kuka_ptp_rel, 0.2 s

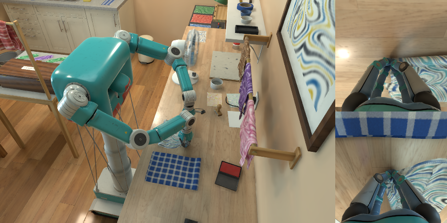R joints 51 6 -50 60 42 -89 -85, 484 -43 927, 1 0 -100, -71 70 -1, 3, tips 0 -5 126, 5 0 127, 0 11 123, -9 0 125. L joints 66 31 -86 78 73 -68 -160, 471 135 927, 2 0 -100, 72 -69 1, 0, tips 0 5 125, 6 0 125, 0 -8 125, -6 0 122. Torso joints 633. Base. Camera 582 -909 2011, -16 71 -69, 98 22 -1

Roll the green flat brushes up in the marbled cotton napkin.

R: PTP_REL {A1 0.17, A2 0.37, A3 -0.08, A4 0.77, A5 -0.54, A6 0.12, A7 0.34}
R: GRIP(0.0)
L: PTP_REL {A1 0.26, A2 0.38, A3 -0.01, A4 0.50, A5 -0.80, A6 0.22, A7 0.53}
